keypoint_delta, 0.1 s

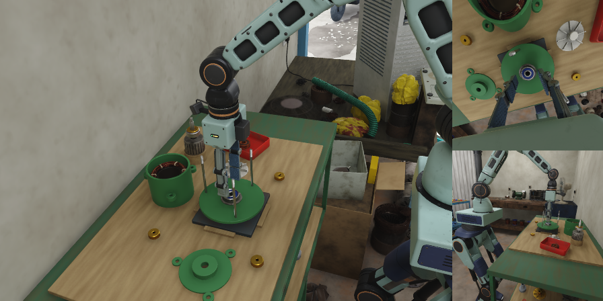R -33 576 708, -1 100 0, 43 0 90, 54. Base. Camera 683, -4 57 82, 100 7 0

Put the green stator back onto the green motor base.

R499452500503500500501500500 B500500500
